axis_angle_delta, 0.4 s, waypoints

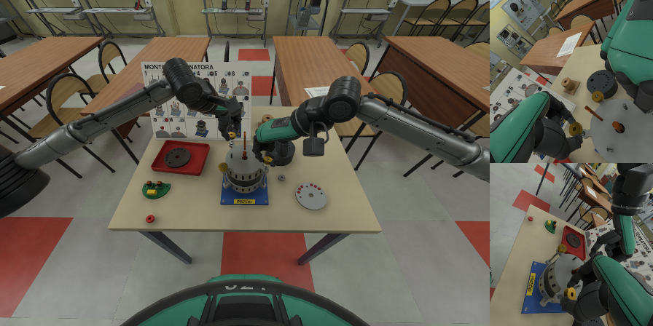R 396 -59 1011, 1 0 -100, 42 91 0, 8, tips 16 31 124, 15 63 125, 7 45 63, -10 43 57, -22 42 51. L 499 40 1011, -1 0 -100, -82 57 0, 9, tips 17 -31 124, 16 -64 125, 6 -45 63, -10 -43 55, -22 -42 51. Base. Head 0 48. Camera 103 0 1365, 63 0 -78, 0 -100 0

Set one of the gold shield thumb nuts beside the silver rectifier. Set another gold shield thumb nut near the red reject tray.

right position: 0.0 0.1 0.1; gripper: 0.0; thumb: -0.1 0.7 -0.2; index: 0.1 -0.8 -0.2; middle: 0.0 0.0 0.0; ring: 0.0 0.0 -0.1; little: 0.1 0.0 0.0
left position: 0.0 0.0 0.3; gripper: 0.0; thumb: 0.2 -1.6 -0.5; index: 0.2 1.6 -0.6; middle: 0.0 0.0 0.0; ring: 0.0 0.1 0.0; little: 0.1 0.1 0.1
base: 0.0 0.0 0.0
